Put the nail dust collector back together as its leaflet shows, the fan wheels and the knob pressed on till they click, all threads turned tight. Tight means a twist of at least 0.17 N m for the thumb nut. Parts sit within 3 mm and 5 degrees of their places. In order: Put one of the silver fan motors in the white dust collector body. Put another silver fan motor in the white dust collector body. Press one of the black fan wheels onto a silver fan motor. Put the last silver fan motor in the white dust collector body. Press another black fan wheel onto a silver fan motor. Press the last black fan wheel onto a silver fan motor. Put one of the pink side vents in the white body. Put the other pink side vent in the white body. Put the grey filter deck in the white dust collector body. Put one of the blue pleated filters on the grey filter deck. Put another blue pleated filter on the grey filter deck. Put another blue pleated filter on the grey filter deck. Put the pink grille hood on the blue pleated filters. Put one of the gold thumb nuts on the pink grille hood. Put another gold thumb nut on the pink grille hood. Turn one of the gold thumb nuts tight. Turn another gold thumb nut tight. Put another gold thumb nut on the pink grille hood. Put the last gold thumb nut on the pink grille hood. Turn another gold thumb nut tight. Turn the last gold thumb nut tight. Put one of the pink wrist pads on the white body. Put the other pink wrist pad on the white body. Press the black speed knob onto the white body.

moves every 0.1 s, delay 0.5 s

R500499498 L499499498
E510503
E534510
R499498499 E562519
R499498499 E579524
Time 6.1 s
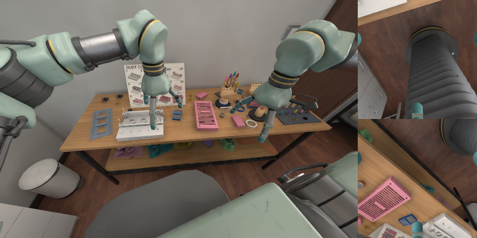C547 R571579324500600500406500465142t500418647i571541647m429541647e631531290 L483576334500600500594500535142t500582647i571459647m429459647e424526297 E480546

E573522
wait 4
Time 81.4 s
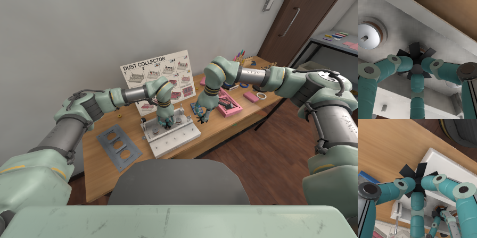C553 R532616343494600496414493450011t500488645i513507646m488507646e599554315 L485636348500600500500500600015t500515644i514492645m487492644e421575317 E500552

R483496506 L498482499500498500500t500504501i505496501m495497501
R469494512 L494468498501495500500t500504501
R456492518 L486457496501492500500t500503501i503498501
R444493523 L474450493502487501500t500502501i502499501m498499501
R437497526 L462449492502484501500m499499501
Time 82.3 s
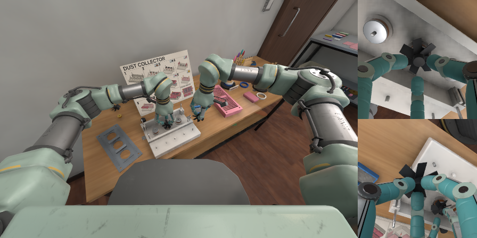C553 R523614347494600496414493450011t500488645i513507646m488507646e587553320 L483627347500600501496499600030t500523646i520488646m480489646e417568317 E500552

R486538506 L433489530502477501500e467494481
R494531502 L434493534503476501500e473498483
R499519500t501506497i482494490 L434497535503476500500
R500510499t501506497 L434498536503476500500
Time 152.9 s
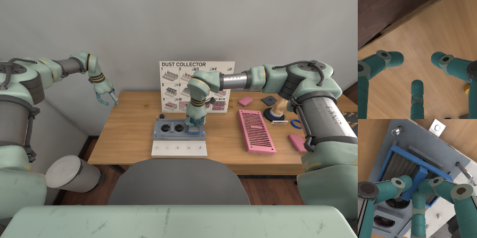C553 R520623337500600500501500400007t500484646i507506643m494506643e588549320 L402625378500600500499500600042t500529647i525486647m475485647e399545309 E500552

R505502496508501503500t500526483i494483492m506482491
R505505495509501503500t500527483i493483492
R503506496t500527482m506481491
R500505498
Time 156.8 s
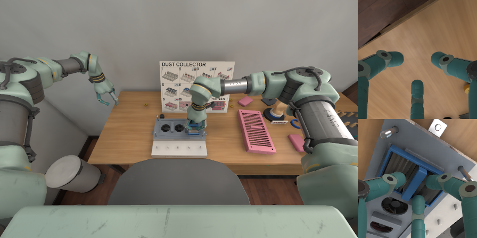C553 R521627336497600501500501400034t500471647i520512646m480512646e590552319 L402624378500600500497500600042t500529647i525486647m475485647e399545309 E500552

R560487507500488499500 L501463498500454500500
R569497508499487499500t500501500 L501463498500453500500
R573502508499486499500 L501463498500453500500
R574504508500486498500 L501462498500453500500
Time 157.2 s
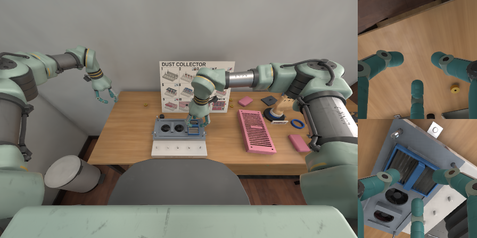C553 R524616337498600501505502400043t500469647i526514647m475514647e594544317 L402617377500600501471499596042t500529647i525486647m475485647e397540308 E500552

R572505508500487498500 L501462498500455500500
R566505507500489498500 L501465498500459499500
R557504506500491499500 L501468498500464499500
R545503504500493499500 L501474498500472499500
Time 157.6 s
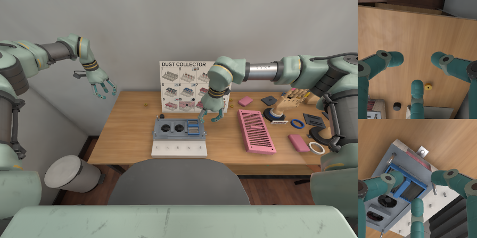C553 R541612339498600501517501401041t500471647i525514647m475514647e607541309 L402606377500600501431499572042t500529647i525486647m475485647e397534307 E500552

R532502503500495499500 L501479498500480500500
R519501501 L500487498500488500500
hold
hold
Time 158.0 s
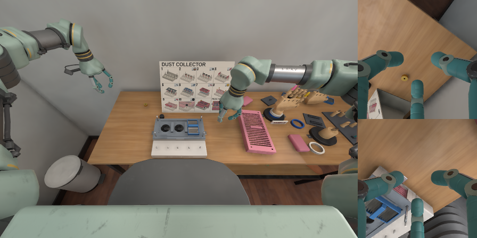C553 R561614342500600500530500405041t500472647i525514647m475514647e619541300 L402596377500600501406500535042t500529647i525486647m475485647e398529306 E500552

R501499499 L500498498500499500500
hold
hold
hold
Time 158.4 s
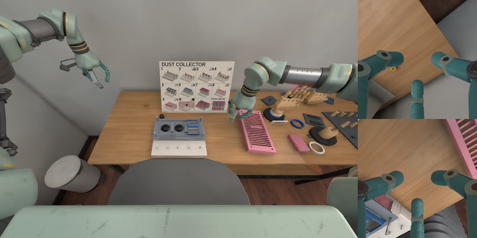C553 R571615343500600500535500406041t500472647i525514647m475514647e622541297 L402590377500600501401500514042t500529647i525486647m475485647e399526306 E500552

B500496499
B501489497
B501481495
R504500499500500501500 B501473492
B501464490
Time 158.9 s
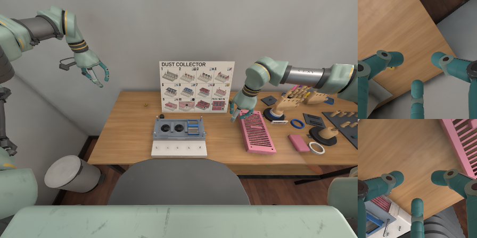C553 R572615344501600500535500406041t500472647i525514647m475514647e623541297 L402589377500600500401500512042t500529647i525486647m475485647e399526306 E500552

B502457488
B503450487
B503445484
B502439483
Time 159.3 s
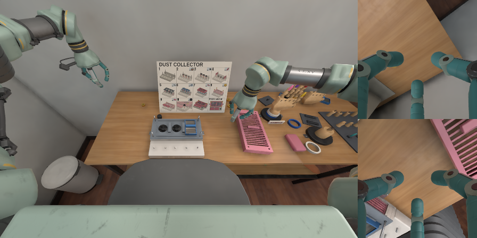C553 R573615343501600500535500406041t500472647i525514647m475514647e624541296 L403590377501600500401500512042t500529647i525486647m475485647e401526306 E500552

B502435481
B502431481
B503428479
B503426479
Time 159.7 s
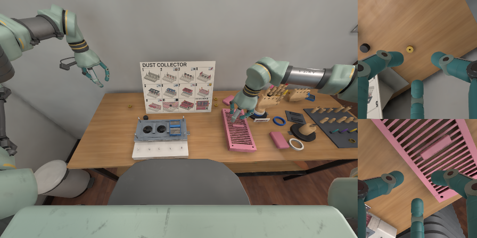C553 R572615343500600500535500406041t500472647i525514647m475514647e624541296 L402590377500600500401500512042t500529647i525486647m475485647e400526306 E500552

B503424479
B503424479
B502425479
B502428479
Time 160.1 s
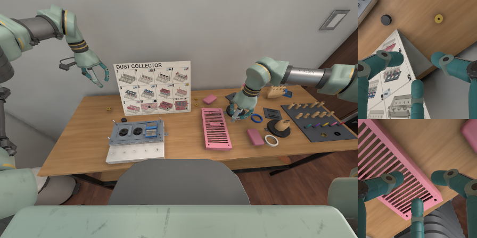C553 R572615343500600500535500406041t500472647i525514647m475514647e623541296 L402590377500600500401500512042t500529647i525486647m475485647e399526306 E500552

B502430480
B503433481
B503437483
B502443484
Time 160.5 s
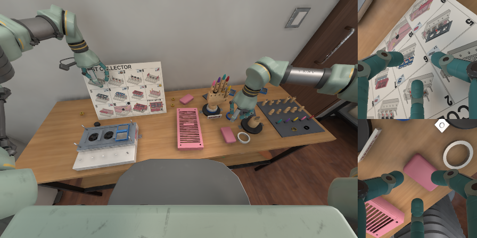C553 R572615343500600500535500406041t500472647i525514647m475514647e623541296 L402590377500600500401500512042t500529647i525486647m475485647e399526306 E500552

B502449486
B502456487
B502463489
L498500498 B501470491
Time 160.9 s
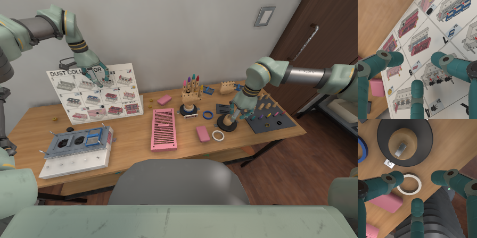C553 R572615343500600500535500406041t500472647i525514647m475514647e622541296 L402589377500600500401500512042t500529647i525486647m475485647e398526306 E500552

B501478494
B501486497
hold
B502495499
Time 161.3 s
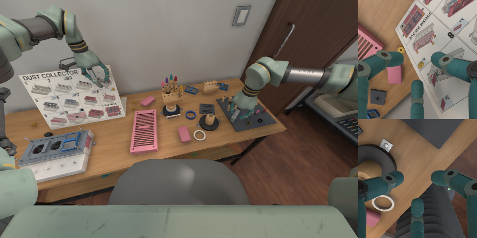C553 R571615343500600500535500406041t500472647i525514647m475514647e622541296 L402589377500600500401500512042t500529647i525486647m475485647e398526306 E500552

B505490497
B509481494
B513473491
B517465489
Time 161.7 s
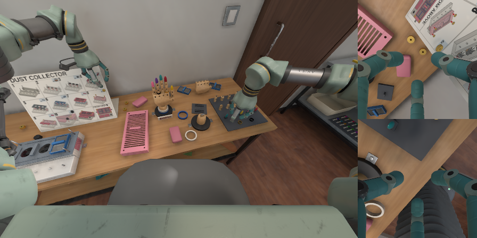C553 R571615343500600500535500406041t500472647i525514647m475514647e621541296 L402589377500600500401500512042t500529647i525486647m475485647e397526306 E500552

B521458487
B523452486
B526447484
B528443483
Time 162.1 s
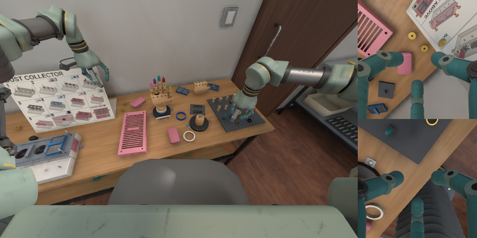C552 R573614344501600500535500406041t500472647i525514647m475514647e625541297 L403590378501600501401501512042t500529647i525486647m475485647e401526307 E500552

B530438481
B531434480
B532431479
B533430478
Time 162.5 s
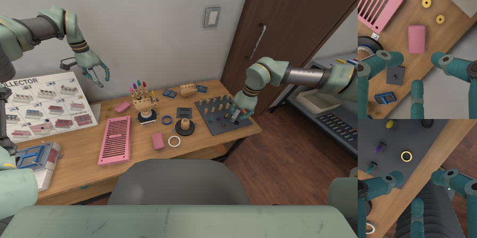C553 R572615344500600500535500406041t500472647i525514647m475514647e623541296 L402590377500600500401500512042t500529647i525486647m475485647e400526306 E500552

B533430478
B533430479
B533431479
B532433480
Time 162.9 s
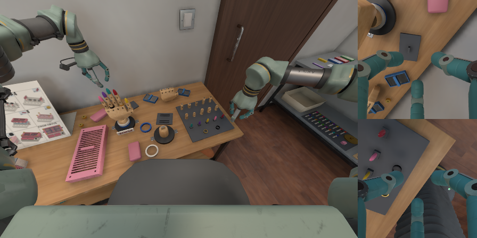C553 R572615344500600500535500406041t500472647i525514647m475514647e623541296 L402590377500600500401500512042t500529647i525486647m475485647e399526306 E500552

B531437480
B528441482
B526445483
B524451485
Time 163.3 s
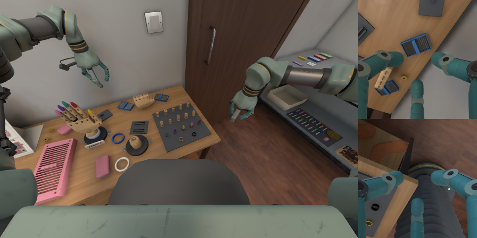C553 R572615343500600500535500406041t500472647i525514647m475514647e623541296 L402590377500600500401500512042t500529647i525486647m475485647e399526306 E500552

B521457487
B518464489
B514470491
B511478493
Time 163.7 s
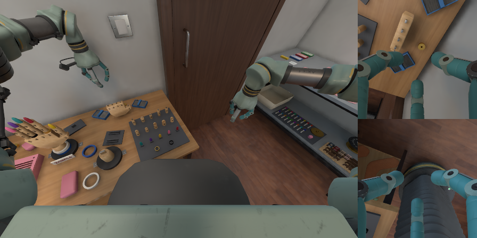C553 R572615343500600500535500406041t500472647i525514647m475514647e622541296 L402590377500600500401500512042t500529647i525486647m475485647e398526305 E500552

B506486496
hold
hold
hold
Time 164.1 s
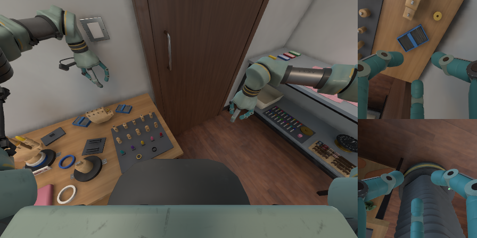C553 R571615343500600500535500406041t500472647i525514647m475514647e622541296 L402589377500600500401500512042t500529647i525486647m475485647e398526305 E500552

hold
hold
hold
hold
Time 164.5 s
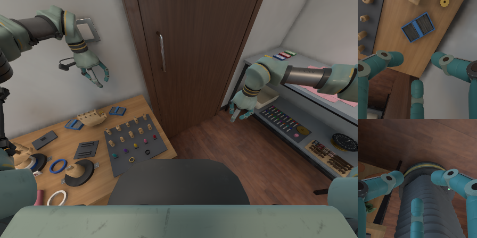C553 R571615343500600500535500406041t500472647i525514647m475514647e622541296 L402589377500600500401500512042t500529647i525486647m475485647e398526305 E500552

hold
hold
hold
hold
